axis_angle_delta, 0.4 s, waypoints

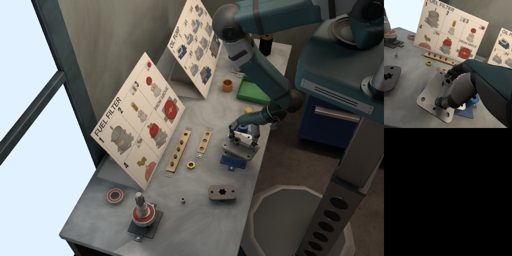R 275 153 103, -2 37 -93, 100 4 0, 58, tips 15 11 124, 25 84 126, 6 85 126. Camera -69 938 1207, 37 -52 -77, -83 -56 -2

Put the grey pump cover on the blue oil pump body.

position: 0.0 0.0 -0.7; rotation: 0.76 -0.24 0.60 0.1; gripper: 4.3; thumb: 0.2 2.3 -0.4; index: -0.3 -1.1 -0.1; middle: 0.1 -1.3 -0.3
